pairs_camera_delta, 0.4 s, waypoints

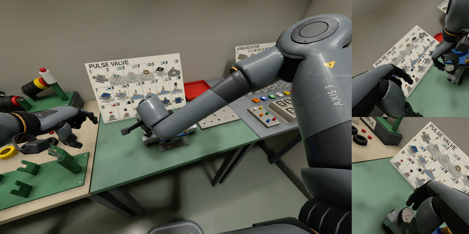R -130 57 553, 2 69 73, -50 -62 60, 36, tips 16 21 123, 26 73 125, 6 75 125, -14 43 57. L -290 47 400, 3 56 83, -10 83 -55, 46, tips 17 -4 124, 27 -89 125, 6 -44 75, -13 -40 66. Base. Head -8 45. Camera 535, 0 -71 -71

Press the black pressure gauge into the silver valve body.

R: position x=+0 y=-14 z=-14 rotation rx=-0.1 ry=+0.1 rz=-0.1 grip=+13 thumb thumb_x=+0 thumb_y=-8 thumb_z=+0 index index_x=+1 index_y=+7 index_z=+0 middle middle_x=+0 middle_y=+5 middle_z=+0 ring ring_x=+0 ring_y=-3 ring_z=+8 | L: position x=+0 y=+0 z=+0 grip=+1 thumb thumb_x=+0 thumb_y=+0 thumb_z=+0 index index_x=+0 index_y=+0 index_z=+0 middle middle_x=+0 middle_y=+0 middle_z=+0 ring ring_x=+0 ring_y=+0 ring_z=+0 | base forward=+0 left=+0 turn_left=+0.0 | head pan=-0.1 tilt=+0.0
